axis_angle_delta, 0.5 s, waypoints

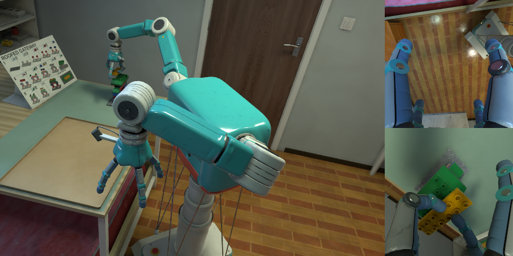R 182 -761 949, -1 1 -100, 80 -60 -1, 16, tips 0 -14 111, 85 0 117, 0 14 111, -85 0 117. L 451 315 1180, 0 0 -100, 1 -100 0, 126, tips 0 73 123, 73 0 123, 0 -73 123, -73 0 123. Base. Camera 631 818 1702, -45 -70 -55, -88 46 14

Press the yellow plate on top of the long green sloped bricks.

right position: -0.7 -1.4 -2.2; rotation: -0.44 -0.69 0.58 0.6; gripper: 0.1; thumb: 0.0 0.3 -0.2; index: 0.0 0.0 0.0; middle: 0.0 -0.6 -0.3; ring: 0.0 0.0 0.0
left position: 0.0 0.0 0.0; rotation: -0.49 0.35 -0.80 0.7
base: 0.0 0.0 0.1
